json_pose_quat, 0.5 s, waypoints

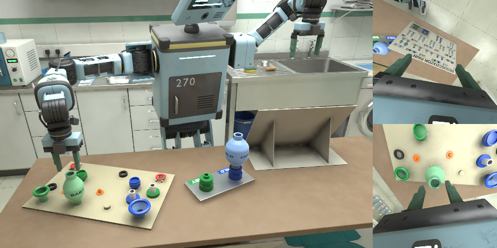R 430 -575 166, 0 0 -100, 23 97 0, 50. L 339 391 462, 0 0 -100, 0 100 0, 110. Base. Camera 1298 -424 700, -86 27 -43, 30 95 -1
{"right": {"position": [0.430, -0.575, 0.166], "rotation": [0.001, 0.115, 0.993, 0.000], "gripper": 0.050}, "left": {"position": [0.339, 0.391, 0.462], "rotation": [0.001, 0.000, -1.000, -0.001], "gripper": 0.110}, "base": [0.000, 0.000, 0.000]}

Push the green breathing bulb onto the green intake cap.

{"right": {"position": [0.431, -0.574, 0.137], "rotation": [-0.002, 0.115, 0.993, 0.002]}}
